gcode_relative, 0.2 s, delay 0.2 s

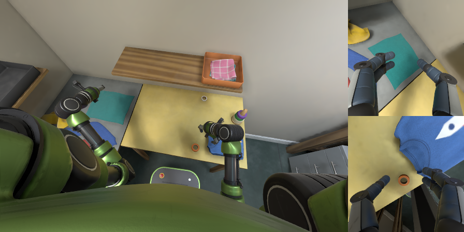R 368 -153 137, 9 -7 -99, -56 -83 0, 69, tips 0 -44 145, 12 42 147, -12 42 147. L 488 504 269, 59 40 -71, 70 -69 20, 47, tips 0 33 145, 12 -31 146, -12 -32 147. Base. Camera 95 9 869, 45 6 -89, 13 -99 0

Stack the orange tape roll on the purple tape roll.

T1 G91 G1 X-11.9 Y13.1 Z-24.4 A0.0 B0.0 C0.0 S69.2
